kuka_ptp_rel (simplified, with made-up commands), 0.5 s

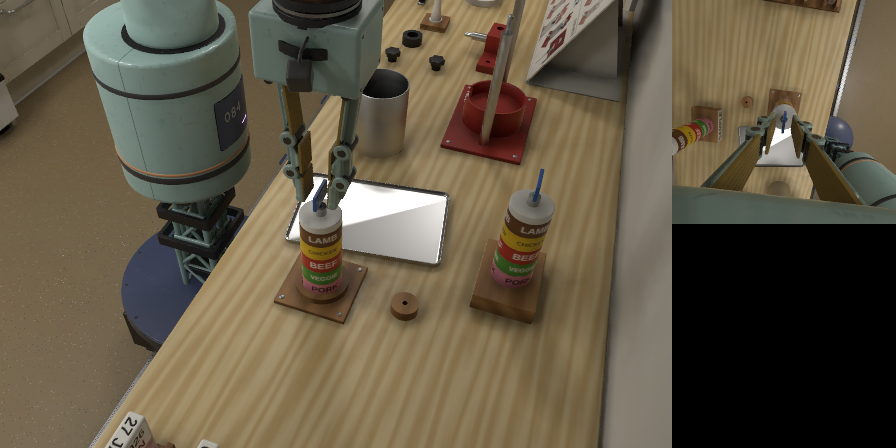R joints 41 22 123 0 35 50, 482 -387 206, 0 0 -100, -100 1 0, 30. Torso joints 154. Camera 702 -941 734, -24 66 -71, 94 34 1

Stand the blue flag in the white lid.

PTP_REL {A1 0.03, A2 -5.06, A3 -3.95, A4 0.15, A5 9.01, A6 -0.15}
GRIP(92.7)
